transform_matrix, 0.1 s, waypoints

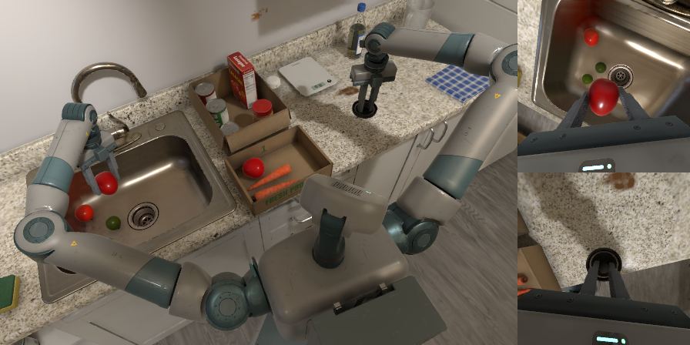R 525 -395 278, 0 0 -100, -26 -97 0, 22. L 593 503 249, -13 17 -98, 63 -74 -21, 69. Base. Camera -182 187 1113, 57 -14 -81, -35 -93 -8
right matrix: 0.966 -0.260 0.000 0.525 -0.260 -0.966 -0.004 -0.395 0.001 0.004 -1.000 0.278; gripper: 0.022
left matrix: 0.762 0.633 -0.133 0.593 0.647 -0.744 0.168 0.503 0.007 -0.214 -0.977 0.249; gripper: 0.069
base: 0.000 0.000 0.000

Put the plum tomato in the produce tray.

right matrix: 0.966 -0.260 0.003 0.525 -0.260 -0.966 0.000 -0.396 0.003 -0.001 -1.000 0.277; gripper: 0.001
left matrix: 0.698 0.700 -0.149 0.576 0.716 -0.682 0.146 0.407 0.001 -0.209 -0.978 0.262; gripper: 0.067
